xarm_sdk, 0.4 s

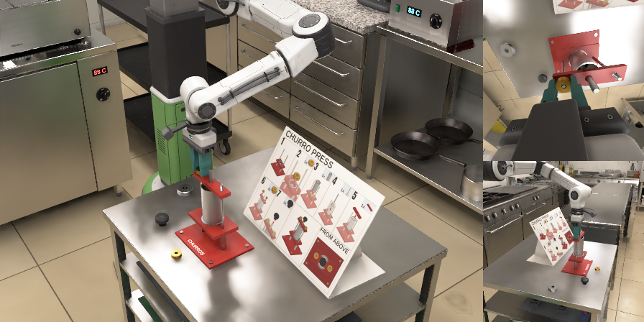R 597 -301 1044, 0 0 -100, 100 6 0, 28. Base. Camera 1837 -976 1949, -71 46 -53, 55 83 -1
arm.set_servo_cartesian([597.1, -301.2, 1044.2, 179.8, -0.1, 93.3])
arm.set_gripper_position(255)
base.move(0.0, 0.0, 0.0)

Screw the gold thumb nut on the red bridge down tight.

arm.set_servo_cartesian([596.7, -300.6, 1044.9, 179.8, -0.1, 91.4])
arm.set_gripper_position(390)
